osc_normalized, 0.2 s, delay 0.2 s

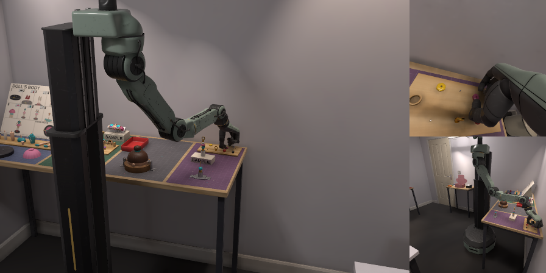R 409 649 815, 0 0 -100, 55 84 -1, 14, tips 22 33 129, 23 80 130, 8 52 89, -13 49 80. Base. Camera 555 -1421 1637, -12 93 -35, 99 14 2

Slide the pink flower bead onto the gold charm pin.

[-0.001, 0.000, -0.013, 0.000, 0.000, 0.000, 1.00, 0.000, 0.029, 0.000, 0.003, -0.006, 0.000, 0.000, 0.000, 0.000, 0.000, 0.000, 0.000, 0.000, 0.000, 0.000]
